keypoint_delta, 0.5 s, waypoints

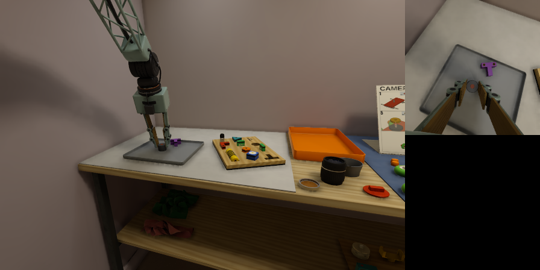R -198 280 869, 2 95 31, 100 0 -7, 36. Base. Camera 327, -1 29 96, 100 4 0

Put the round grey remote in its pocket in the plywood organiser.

R550450500505500500495500500 B500500500
